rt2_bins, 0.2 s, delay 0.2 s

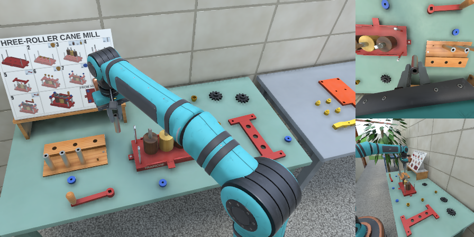R 743 28 207, 0 0 -100, 17 98 0, 19. Camera 127 289 869, 51 -47 -72, -65 -76 4

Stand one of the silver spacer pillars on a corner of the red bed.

0 126 121 124 128 128 128 255
